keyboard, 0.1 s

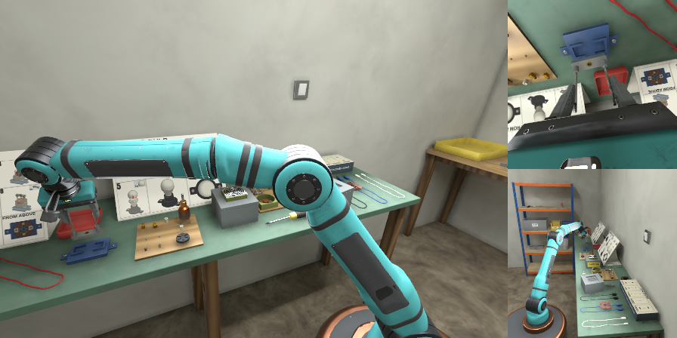R -485 394 567, -18 90 39, -91 0 -42, 62. Camera 521, 1 39 92, 100 -2 0

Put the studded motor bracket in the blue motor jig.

> f6 x10
